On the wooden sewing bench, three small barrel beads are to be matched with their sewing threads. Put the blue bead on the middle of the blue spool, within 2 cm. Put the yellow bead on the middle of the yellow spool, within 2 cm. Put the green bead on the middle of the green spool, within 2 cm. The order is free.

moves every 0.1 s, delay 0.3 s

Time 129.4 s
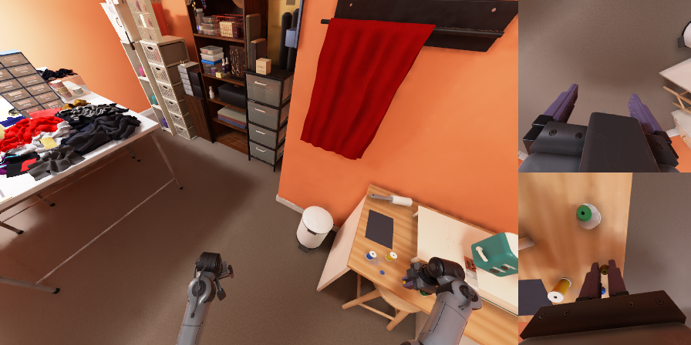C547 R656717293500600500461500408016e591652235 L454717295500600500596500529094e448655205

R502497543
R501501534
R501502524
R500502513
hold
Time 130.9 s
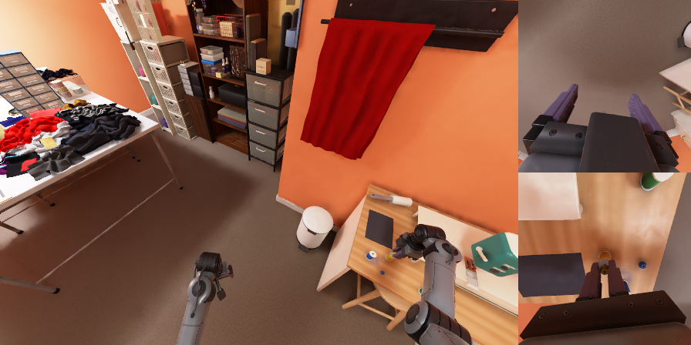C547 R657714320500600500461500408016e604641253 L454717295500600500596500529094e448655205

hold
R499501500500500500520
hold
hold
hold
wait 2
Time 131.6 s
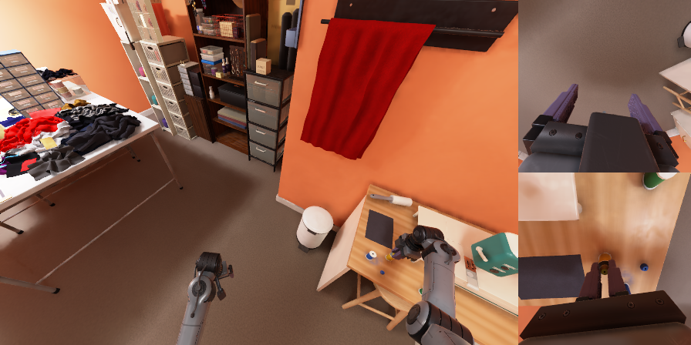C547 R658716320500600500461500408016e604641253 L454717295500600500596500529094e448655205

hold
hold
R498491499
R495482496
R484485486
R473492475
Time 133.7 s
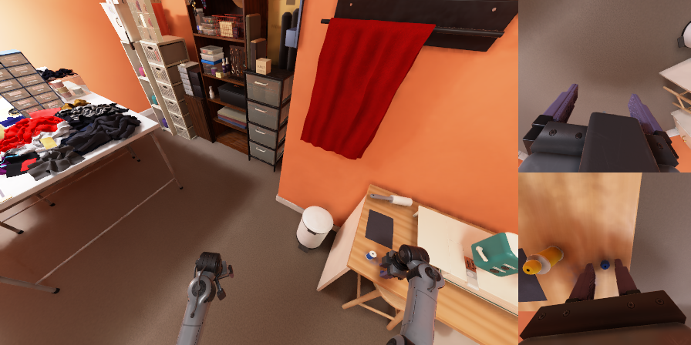C547 R640725305500600500461500408036e587653236 L454717295500600500596500529094e448655205

hold
R500500500500500500463
hold
hold
hold
hold
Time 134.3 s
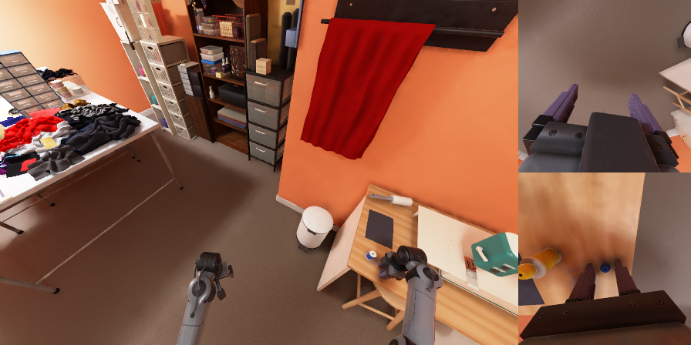C547 R640727305500600500461500408036e588653236 L454717295500600500596500529094e448655205

hold
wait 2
R500487500
R500474502
R499466509
R498464518
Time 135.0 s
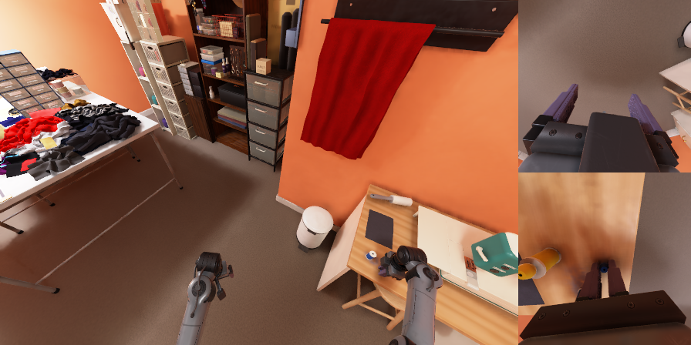C547 R640727305500600500461500408016e588653236 L454717295500600500596500529094e448655205

R496472530
R495484540
R494493544
R494497542
R495501534
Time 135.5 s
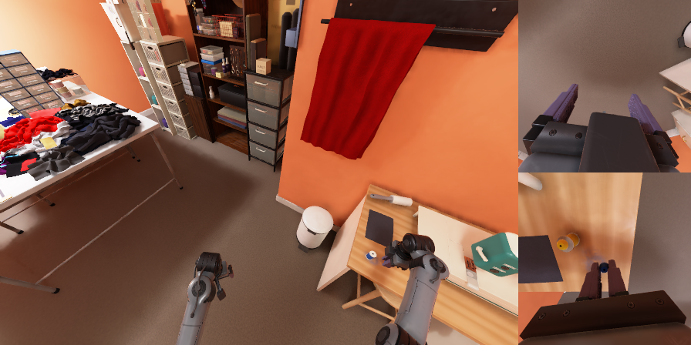C547 R639711313500600500461500408016e585652243 L454717295500600500596500529094e448655205

R496503525
R498502513
hold
hold
hold
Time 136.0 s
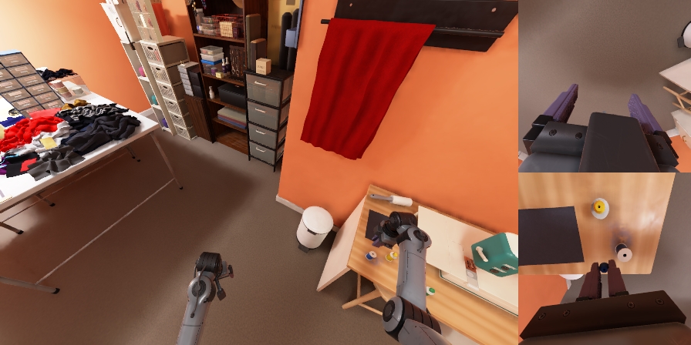C547 R636709333500600499461500408016e592644256 L454717295500600500596500529094e448655205

R496499486
R493498473
R491501469
R493502475
R497501486
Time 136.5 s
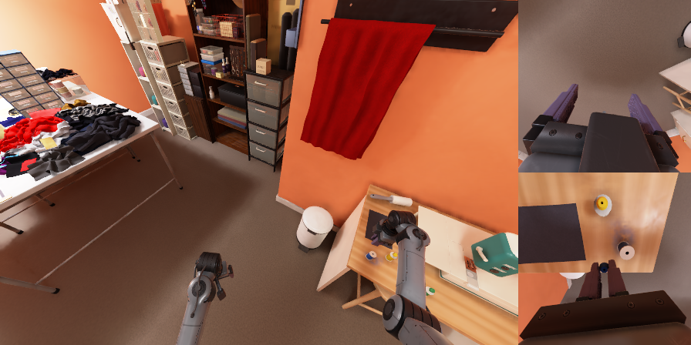C547 R635709332500600500461500408016e591645255 L455717295500600500596500529094e448655205

hold
hold
hold
R500508501
R501515502
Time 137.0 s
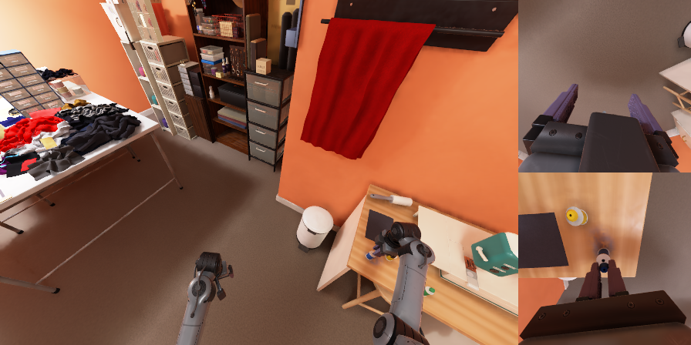C547 R633709321500600500461500408016e585651247 L454717295500600500596500529094e448655205

R501515502
R501511501
R500506500
R500502500
hold
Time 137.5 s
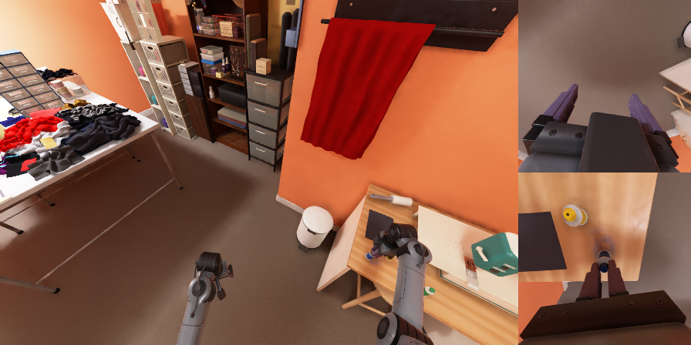C547 R633714322500600500461500408016e587650247 L454717295500600500596500529094e448655205

hold
R500501500500500500540
R500501500500500500540
R499501500500500500540
R499501500500500500540
R500501500500500500540
R500500500500500500533
hold
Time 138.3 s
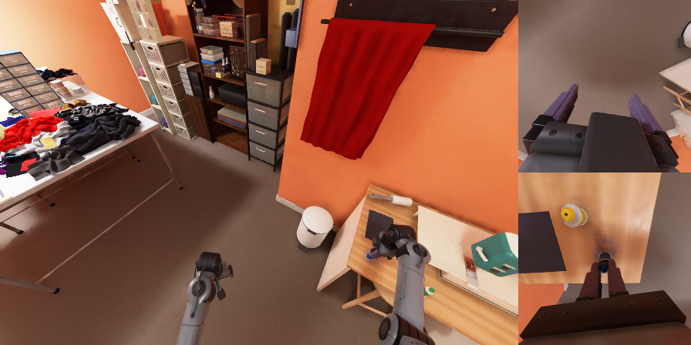C547 R633716322500600500461500408020e588650247 L454717295500600500596500529094e448655205

hold
R500495500
R501485500
R504474499
R511465495
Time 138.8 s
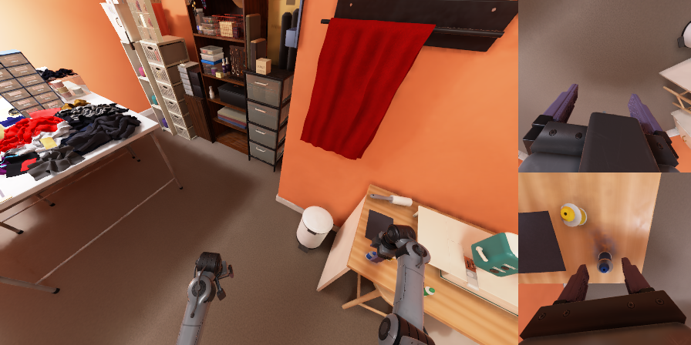C547 R633716322500600500461500408060e588650247 L454717295500600500596500529094e448655205

R520462491
R529465488
R531472487
R525478489
R516486492
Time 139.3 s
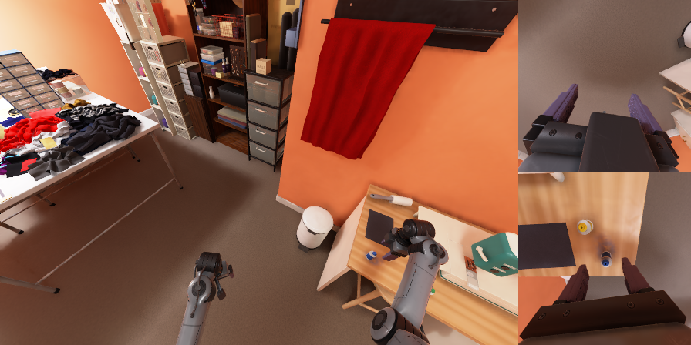C547 R638701320500600500461500408060e584650250 L454717295500600500596500529094e448655205

hold
hold
R500500500
hold
hold
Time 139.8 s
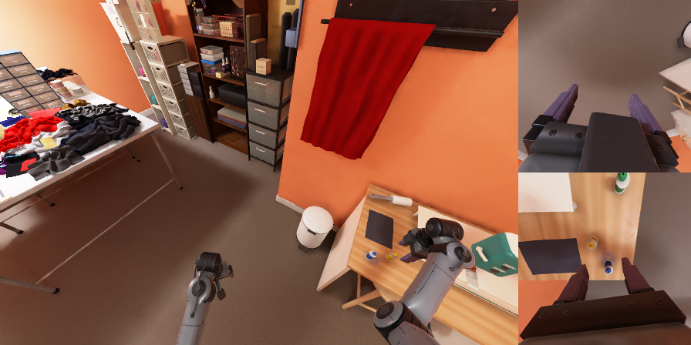C547 R649691315500600500461500408060e587647254 L454717295500600500596500529094e448655205

hold
hold
hold
hold
hold
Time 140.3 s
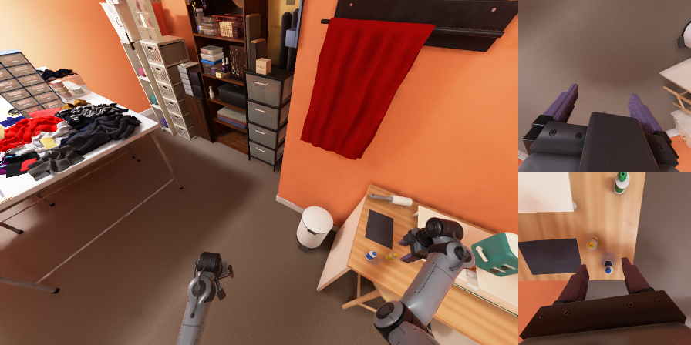C547 R649691315500600500461500408060e588647254 L454717295500600500596500529094e448655205

hold
hold
hold
hold
hold
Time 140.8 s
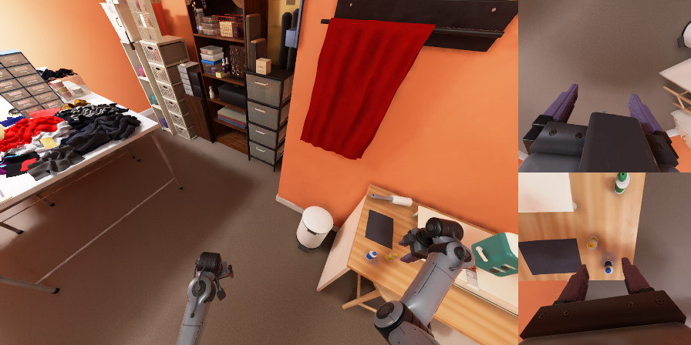C547 R649691315500600500461500408060e588647254 L454717295500600500596500529094e448655205

done
